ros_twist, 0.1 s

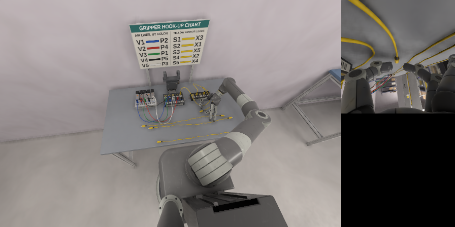R 529 -210 874, -27 63 -72, -96 -25 14, 25, tips 0 -25 158, 30 125 157, 0 23 160, -30 124 158. Base. Camera 7 146 1762, 51 -8 -86, -15 -99 0

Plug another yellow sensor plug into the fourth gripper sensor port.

twist: {linear: {x: 0.001, y: -0.001, z: -0.040}, angular: {x: 0.00, y: 0.00, z: 0.00}}
gripper: {position: 0.024}
thumb: {thumb_x: 0.000, thumb_y: 0.000, thumb_z: 0.000}
index: {index_x: 0.000, index_y: 0.000, index_z: 0.000}
middle: {middle_x: 0.000, middle_y: 0.000, middle_z: 0.000}
ring: {ring_x: 0.000, ring_y: 0.000, ring_z: 0.000}
cmd_vel: {linear: {x: 0.000, y: 0.000}, angular: {z: 0.00}}
